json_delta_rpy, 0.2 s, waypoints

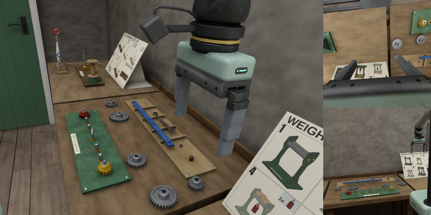R 465 -23 322, 0 0 -100, 0 100 0, 108. Base. Camera 267 -260 496, 43 79 -44, 89 -44 7

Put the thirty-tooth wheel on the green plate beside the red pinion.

{"arm": {"position": {"x": 4.5, "y": 17.2, "z": -28.8}, "rotation": {"roll": 0.0, "pitch": 0.0, "yaw": 0.8}, "grip": 0.86}, "base": {"forward": 0.0, "left": 0.1, "turn_left": 0.0}}
